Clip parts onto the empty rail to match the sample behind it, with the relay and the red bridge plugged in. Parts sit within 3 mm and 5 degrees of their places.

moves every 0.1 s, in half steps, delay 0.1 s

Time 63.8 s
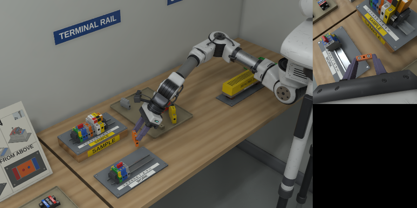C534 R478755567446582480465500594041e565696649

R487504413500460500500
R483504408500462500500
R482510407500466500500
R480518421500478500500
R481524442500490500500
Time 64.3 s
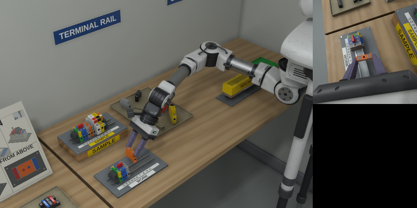C534 R475757544455582463436500577041e555703637

R486516471
hold
hold
hold
R500500500
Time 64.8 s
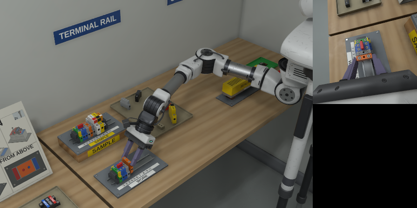C534 R472760537457582461433500574041e551705631

R499504498
R498508497
R498514497
R496518498
R497524500
R500530500
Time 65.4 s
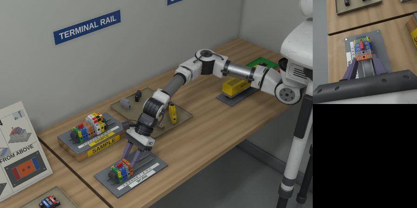C534 R472762536457582461433500574041e551707630

R501536502
R500540500
R500534500
R500520500
R501508502
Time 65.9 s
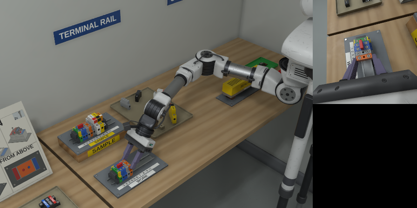C534 R471763536455580460433500574041e551708631

R501496502
R501492502
hold
R500490500
hold
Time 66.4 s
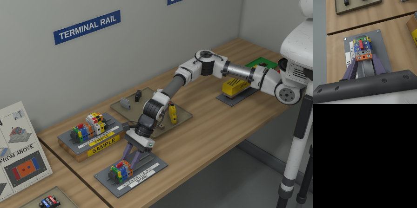C534 R471763536457581461433500574041e551707630

hold
R500496500500500500514
R500498500
R500500500
hold
hold
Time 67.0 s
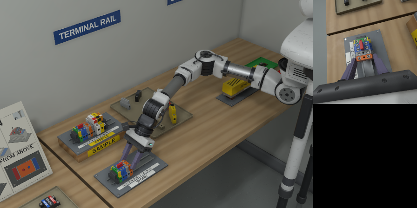C534 R471763536457581461433500574054e551707630

hold
hold
hold
hold
R510478520e512482521
R517456544498500501500e525470541
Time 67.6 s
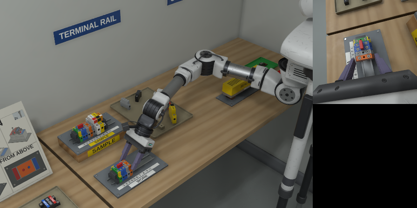C534 R471763536457582461433500574055e551707630

R515450575497498502500
R509466595495496504500
R498478607494496505500
R495488610495496506500
R492492609493496507500
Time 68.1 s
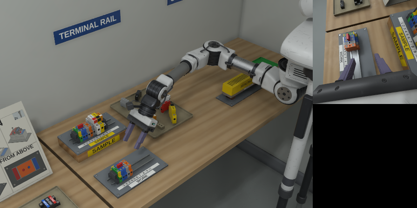C534 R473754557455579458432500573055e560704645

R491496610493494507500
R489496611493494507500
R490496613493496507500
R491494610492496506500
R491494610492496506500
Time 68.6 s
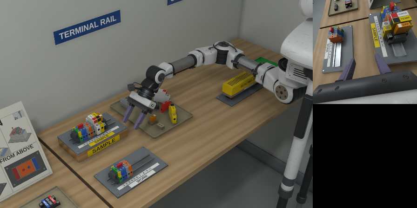C534 R471752585452573451429500570055e574712661

R491496610491496509500
R491496610491496509500
R491496610493494507500
R491494610493494507500
R489496611493496507500
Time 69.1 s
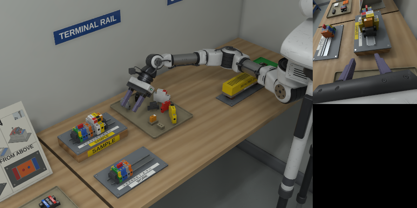C534 R469751614450566444426500567055e584723668

R491494610493496507500
R491496610494496505500
R490498606495498504500
R491510583497498502500
R492518557
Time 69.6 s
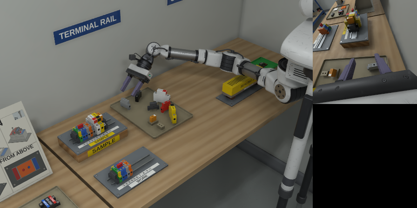C534 R467750639449560439424500565055e585728668

R495514528
R498506511
hold
hold
R495522496
R493544493
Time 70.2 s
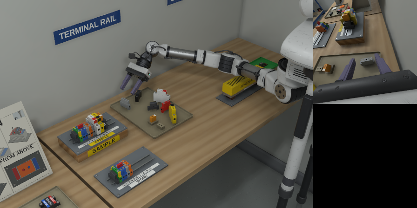C534 R466753646449560438423500564055e584729667

R490554490
R491546491
R495530494
R499518496
R499508498
